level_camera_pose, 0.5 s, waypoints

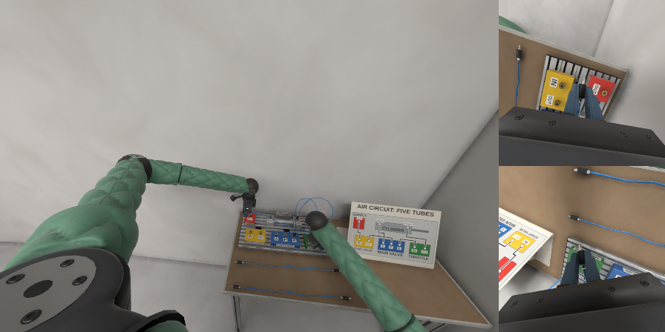R 348 751 468, 36 93 7, -86 36 -36, 12. L -24 751 668, -13 99 2, 2 -1 100, 12. Base. Camera 907, 0 53 85, 100 0 0
R587688367536593507414536464012 L494688417487599502502499600012 B500500500

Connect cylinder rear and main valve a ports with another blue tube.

R564680372529592525405525518000 L509680431516599501498499600000
